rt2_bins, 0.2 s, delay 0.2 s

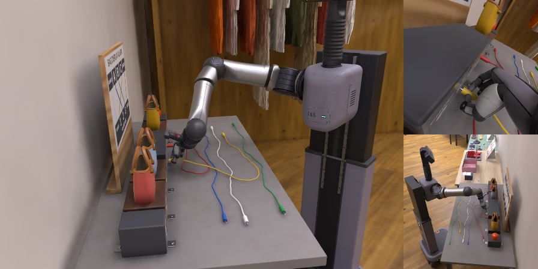R 477 -385 32, 34 -27 -90, -63 -77 0, 1, tips 14 29 90, 15 47 92, 6 38 53, -8 36 46. Base. Camera 1209 509 562, -66 -66 -35, -70 72 -4

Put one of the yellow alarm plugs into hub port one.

0 126 130 128 128 128 128 255 126 122 132 126 134 134 128 128 128 128 128 128 128 128 128
